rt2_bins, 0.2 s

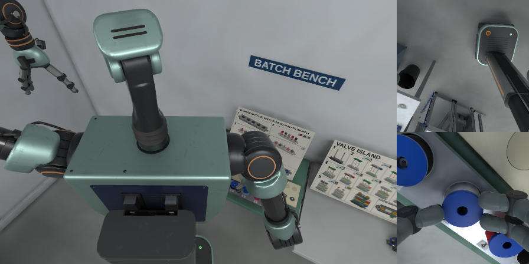R 285 -351 840, 0 0 -100, 31 -95 0, 31, tips 0 -26 130, 12 22 130, -12 23 131. L 338 393 1446, 0 0 -100, 0 -100 0, 126, tips 0 75 145, 12 -74 147, -12 -74 147. Base. Camera -235 -92 1882, 66 0 -75, 0 -100 1

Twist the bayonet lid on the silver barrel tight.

0 129 128 128 127 127 120 222 128 128 128 128 128 128 128 128 128 128 128 128 128 128 128 0 128 128 128 128 128 128 128 128 128 128 128 128
